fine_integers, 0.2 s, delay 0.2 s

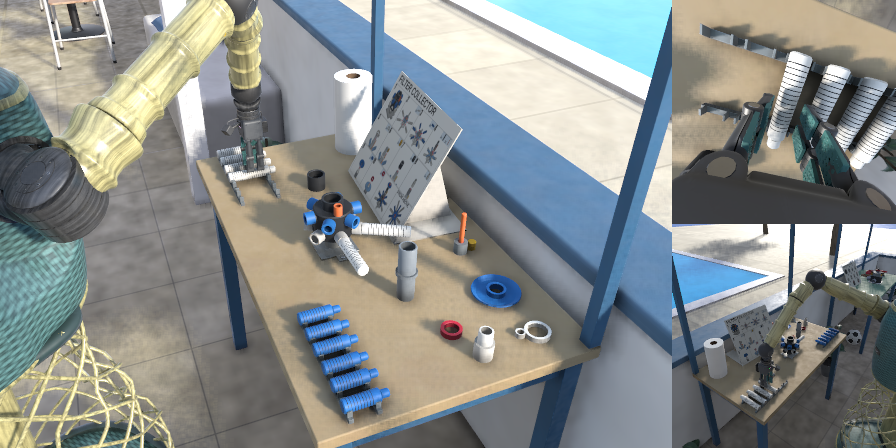R 818 -7 864, 0 0 -100, 60 80 0, 37. Base. Camera -445 -1096 1775, 69 44 -57, 53 -85 -2
81840,-737,86365,-9962,-29758,-46,3702,0,0,0

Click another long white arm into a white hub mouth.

81778,-732,83097,-9972,-29777,-67,3702,-2,0,1
